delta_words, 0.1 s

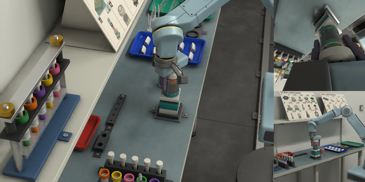R 83 872 1098, 0 100 1, 75 0 66, 55. Camera 1001, 0 63 78, 100 0 0

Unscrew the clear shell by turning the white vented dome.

R right 12 down 8 near 10 ccw 29 close 9
